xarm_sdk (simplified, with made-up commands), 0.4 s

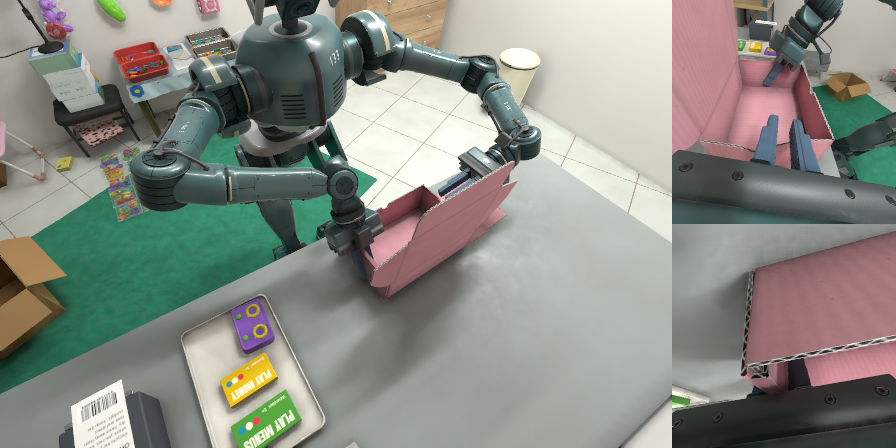R 518 -119 26, 50 0 -87, -1 100 0, 10. L 496 119 100, -9 -94 -33, -98 14 -11, 15. Base. Camera 793 -362 661, -52 32 -79, 54 84 -2
right.set_servo_cartesian([517.8, -118.9, 25.7, -179.9, 29.9, -179.2])
right.set_gripper_position(76)
left.set_servo_cartesian([496.0, 119.2, 99.7, -161.6, -69.6, -115.3])
left.set_gripper_position(119)
base.move(0.0, 0.0, 0.0)

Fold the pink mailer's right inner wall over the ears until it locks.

right.set_servo_cartesian([518.2, -119.2, 2.4, -179.7, 30.0, -179.0])
right.set_gripper_position(68)
left.set_servo_cartesian([479.0, 196.2, 86.8, -157.3, -41.1, -145.7])
left.set_gripper_position(72)
base.move(0.0, -0.1, 0.0)
